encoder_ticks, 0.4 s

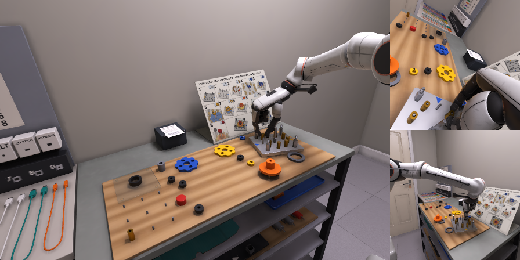R joints 42 33 74 15 92 -125, 616 -293 863, 2 7 -100, 70 71 6, 2, tips 22 51 176, 22 84 178, 10 64 89, -14 61 80, -31 60 72. Torso joints 332. Base. Camera 187 414 1257, 71 -56 -42, -65 -76 -8
2523,2425,2888,2217,3089,624,2,22,51,176,22,84,178,10,64,89,-14,61,80,-31,60,72,332,0,0,2048

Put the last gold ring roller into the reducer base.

2493,2362,2928,2213,3098,648,11,22,44,176,21,91,177,9,62,98,-14,58,87,-31,57,78,332,0,0,2048
